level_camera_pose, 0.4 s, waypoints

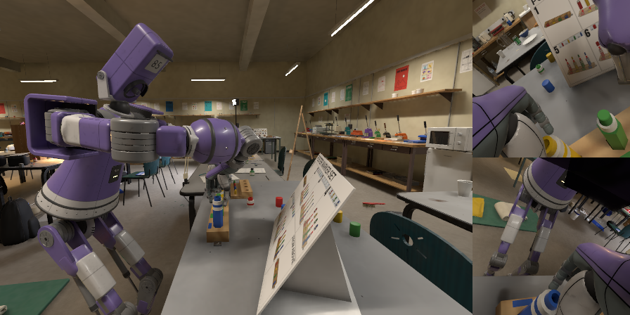R -64 239 652, 0 100 0, -82 0 57, 25, tips 15 19 124, 15 74 126, 7 44 74, -10 40 66. L -68 239 810, 1 100 -1, -100 1 -4, 24, tips 15 -20 124, 15 -74 125, 6 -43 74, -10 -40 66. Base. Camera 1181, 0 15 99, 100 1 0
R484560413500600500418500557025t500500500i500500500m500500500r500500500 L483560452501600499400501496024t500500500i500500500m500500500r500500500 B500500500

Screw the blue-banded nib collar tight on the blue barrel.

R484560413500600500418500557015t500505500i500493499 L483560453501600499400500496016t500495500i500505500m500500499
